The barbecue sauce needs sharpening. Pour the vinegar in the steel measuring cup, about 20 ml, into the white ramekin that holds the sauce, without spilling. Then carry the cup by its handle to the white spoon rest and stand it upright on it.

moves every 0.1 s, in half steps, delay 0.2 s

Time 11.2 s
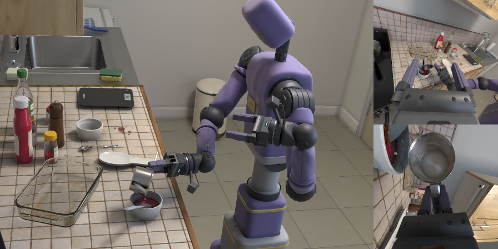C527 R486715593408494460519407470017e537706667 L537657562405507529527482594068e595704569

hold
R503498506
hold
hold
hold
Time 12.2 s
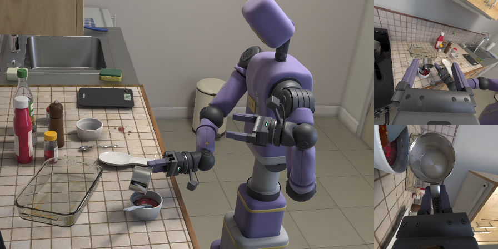C527 R485715593408500460510404475017e536706668 L537657562405507529528482594068e595704569

R476494535466504448500e529524509
R476494549464508448500e524518513
R475498561462514448500e518514514
R476502571462518448500e516514512
R479502577464522450500e510512515
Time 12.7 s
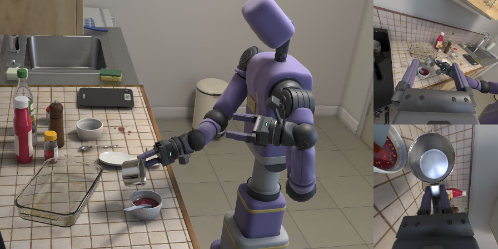C527 R478714602414530458464407507017e542712673 L538657562405507529528482594068e595704569

R484502582466526450500
R486504586466528452500e512506503
R488506588470532451500e511504495
R492508586472536451500
R495512581476538452500
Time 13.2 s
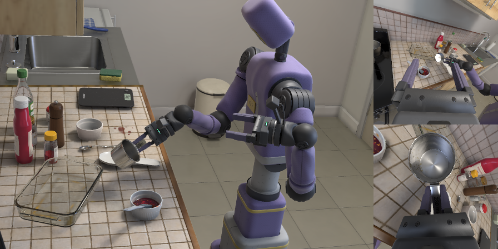C527 R473715623426555461433442546017e546715676 L537657562405507529528482594068e595704569

R497518577479542454500
R498520569482546454500
R503522556485546455500
R506524538489546461500e482484482
R507524521494544466500e486482480
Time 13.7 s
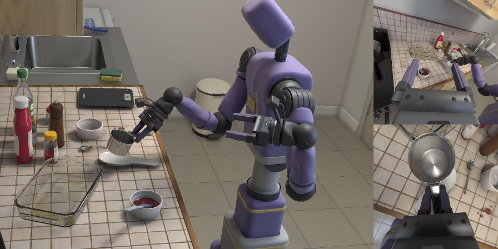C527 R472720643442577472441485580017e544713672 L537657562405507529528482594068e595704569

R505520511497534476500e494482468
R506512501499522488500e504486463
R506506499500512496500e503492475
hold
hold
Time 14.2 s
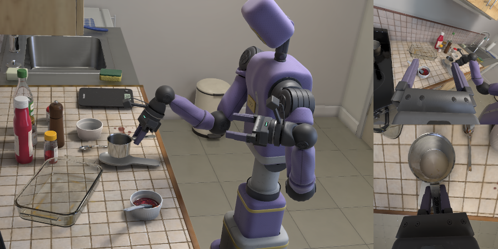C527 R473726647454588484467500594017e544710665 L537657562405507529527482594068e595704569

hold
R502506502
R502514502
R504518502
R504518502
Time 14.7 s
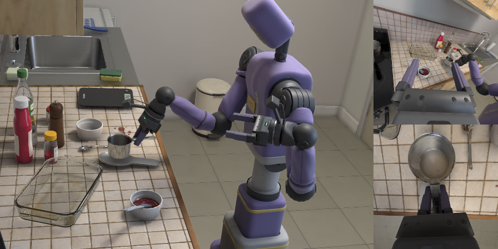C527 R473727647454588484468500595017e544710666 L537657562405507529527482594068e595704569

R502514502
R502508502
R502504504
hold
hold
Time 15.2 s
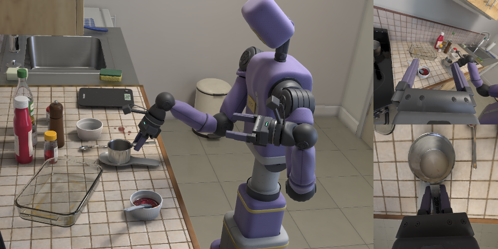C527 R473731647454588484468500595017e546711666 L537657562405507529527482594068e595704569

hold
R500498502500500500528
hold
hold
hold
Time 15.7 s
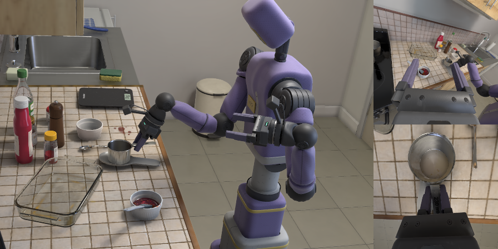C527 R473731647454588484468500595022e545711666 L537657562405507529527482594068e595704569

hold
hold
R506492503
R511482507
R519464510
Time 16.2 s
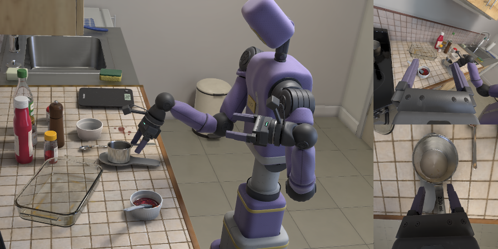C527 R473731647454588484468500595045e546711666 L537657562405507529527482594068e595704569

R529444511e494496499
R532430512
R530424515
R525434511
R517454506
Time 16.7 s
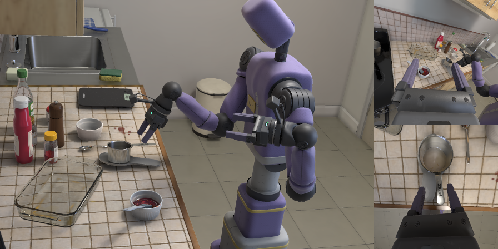C527 R480717649454587484468500595045e544710664 L537657562405507529528482594068e595704569

R509472505
hold
R502496504
hold
hold
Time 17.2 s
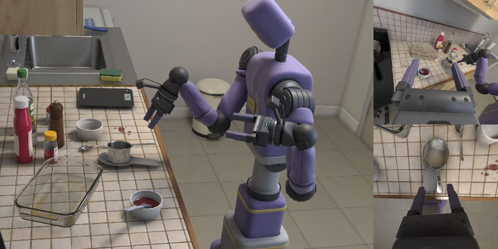C527 R483709650454588484467500595045e542708663 L537657562405507529528482594068e595704569

hold
hold
hold
hold
hold
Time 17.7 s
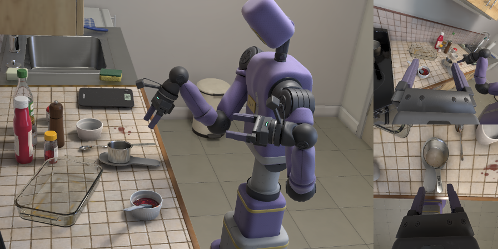C527 R483709650454588484467500595045e542708663 L537657562405507529527482594068e595704569

hold
hold
hold
hold
hold
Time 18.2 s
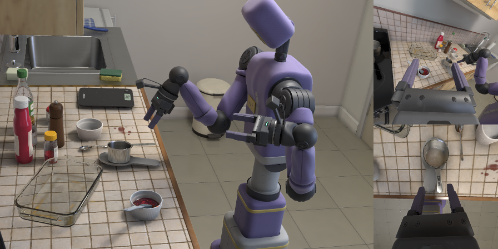C527 R483709650454588484467500595045e542708663 L537657562405507529527482594068e595704569

hold
hold
hold
hold
hold
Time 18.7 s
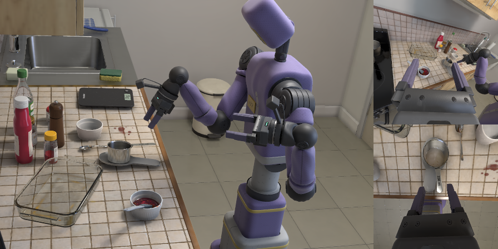C527 R483709650454588484467500595045e542708663 L537657562405507529527482594068e595704569

done
